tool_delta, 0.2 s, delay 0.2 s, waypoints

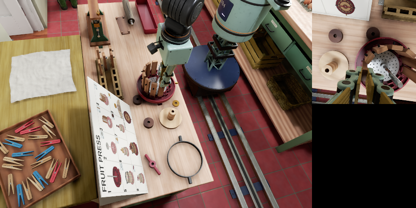R 103 656 484, 0 100 0, -25 0 97, 9. Camera 816, 9 87 49, 99 -11 0

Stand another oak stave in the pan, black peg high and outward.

R500500510500500500491
